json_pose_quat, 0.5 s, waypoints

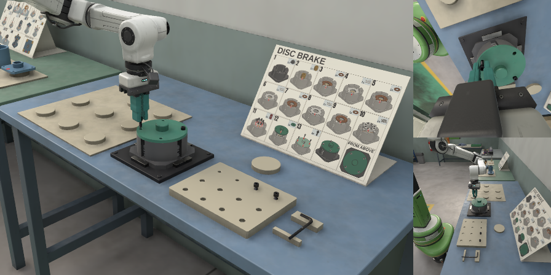R 608 -111 121, -1 0 -100, 100 -9 -1, 12. Base. Camera -156 -1061 641, 66 61 -43, 69 -73 3
{"arm": {"position": [0.608, -0.111, 0.121], "rotation": [0.002, -0.737, -0.676, 0.002], "gripper": 0.012}, "base": [0.000, 0.000, 0.000]}

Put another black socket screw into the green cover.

{"arm": {"position": [0.609, -0.112, 0.110], "rotation": [0.002, -0.739, -0.674, 0.001], "gripper": 0.000}, "base": [-0.001, 0.000, 0.001]}
